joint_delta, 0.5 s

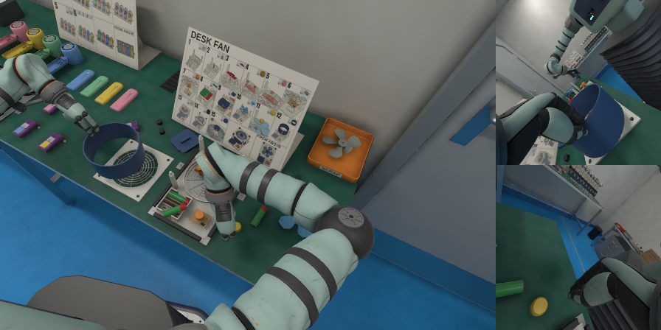R joints 73 57 -74 111 -123 128 7, 360 -213 61, 6 -2 -100, -95 -30 -5, 0, tips 12 35 104, 14 45 105, 5 37 57. L joints 63 50 -40 60 -97 113 54, 541 225 113, -8 -27 -96, 27 92 -28, 0, tips 12 -34 104, 17 -42 105, 4 -43 105. Torso joints 224. Base. Camera 127 -276 738, 54 7 -84, 19 -98 4

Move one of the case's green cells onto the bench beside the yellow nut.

R641239408328476583543514t500486500i499512500m500500505 L499501501502501500501500t505464477i497532476m500519486 B500500500
